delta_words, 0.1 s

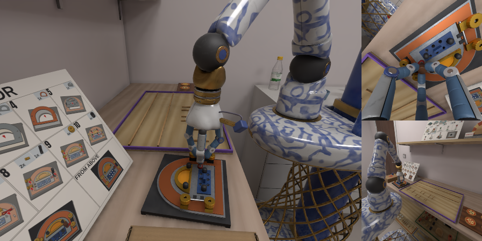R 57 287 405, -2 100 0, -95 -2 -30, 14, tips 0 -15 146, 14 8 146, -13 7 146. Base. Camera 348, 0 42 91, 100 -1 0

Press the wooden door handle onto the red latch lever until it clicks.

R down 1 close 14t500507496i490494494m510495495 B500500500
